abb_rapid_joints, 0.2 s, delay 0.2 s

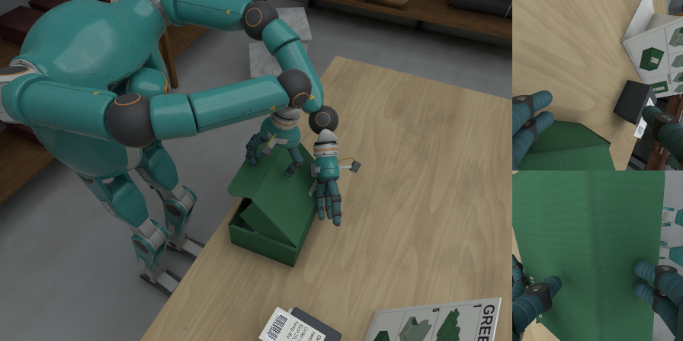R joints 108 26 -82 55 108 -96 -132, 528 -11 1006, -16 -3 -99, -98 -7 16, 72, tips 0 -45 145, 12 44 147, -12 45 147. L joints 107 27 -127 53 13 22 -74, 694 -17 910, 42 -62 -67, 38 -55 75, 89, tips 0 53 146, 12 -52 147, -12 -52 147. Torso joints 472. Base. Camera 795 -555 1674, -33 57 -75, 88 48 -1
T_ROB_R: MoveAbsJ [108.5,25.6,-81.9,55.4,108.2,-95.7,-132.0], vmax, fine, tool0;
T_ROB_R: g_MoveTo 72.2;
T_ROB_R: Set_thumb [0.0,-44.7,145.3];
T_ROB_R: Set_index [11.5,44.2,146.6];
T_ROB_R: Set_middle [-11.5,45.0,146.7];
T_ROB_L: MoveAbsJ [107.0,27.0,-126.9,53.1,13.4,21.7,-74.3], vmax, fine, tool0;
T_ROB_L: g_MoveTo 88.6;
T_ROB_L: Set_thumb [0.0,53.4,145.7];
T_ROB_L: Set_index [11.5,-52.3,146.5];
T_ROB_L: Set_middle [-11.5,-52.3,146.9];
Set_torso [472.3];
Set_base [0.0,0.0,0.0];

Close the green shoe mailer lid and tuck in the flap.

T_ROB_R: MoveAbsJ [106.5,32.2,-84.0,74.0,100.8,-84.1,-121.2], vmax, fine, tool0;
T_ROB_R: g_MoveTo 71.6;
T_ROB_R: Set_thumb [0.0,-45.5,145.5];
T_ROB_R: Set_middle [-11.5,43.1,146.7];
T_ROB_L: MoveAbsJ [106.8,26.9,-126.9,52.9,13.4,21.8,-74.3], vmax, fine, tool0;
T_ROB_L: g_MoveTo 89.2;
T_ROB_L: Set_thumb [0.0,53.4,145.6];
T_ROB_L: Set_index [11.5,-52.4,146.4];
T_ROB_L: Set_middle [-11.5,-53.0,146.7];
